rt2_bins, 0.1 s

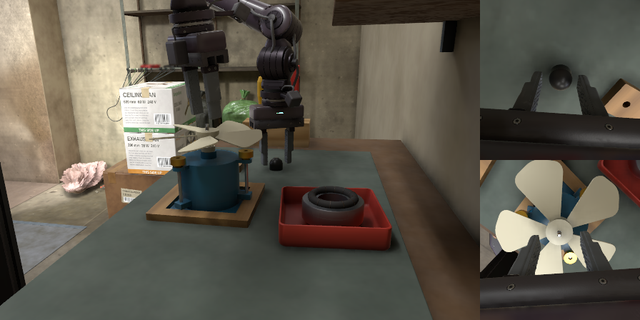R 458 2 1032, 7 7 -100, 73 -68 0, 50. L 549 218 887, 0 0 -100, -91 -42 0, 44. Base. Camera 656 -604 1131, -22 93 -29, 98 22 -3

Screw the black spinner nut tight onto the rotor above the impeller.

0 126 123 129 138 119 132 231 128 128 127 127 128 128 245 128 128 128
